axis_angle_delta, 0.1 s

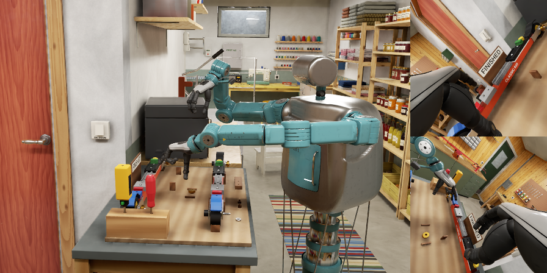R 459 -312 1214, 16 5 -99, 95 25 17, 42, tips 15 18 124, 24 76 125, 6 75 125. L 670 -77 1043, 20 -28 -94, -54 77 -34, 72, tips 15 12 123, 15 -105 123, 6 -44 74. Base. Camera 1229 1351 1495, -42 -88 -21, -90 43 1

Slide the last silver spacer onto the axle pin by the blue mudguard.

right gripper: 4.3; thumb: 0.0 -0.1 0.0; index: 0.0 0.0 0.0; middle: 0.0 0.0 0.0
left position: -0.1 0.1 0.0; rotation: 0.46 0.35 0.82 0.6; gripper: 7.1; thumb: 0.0 -0.1 0.0; index: 0.0 0.4 0.1; middle: 0.0 0.0 0.0
base: 0.0 0.0 0.0
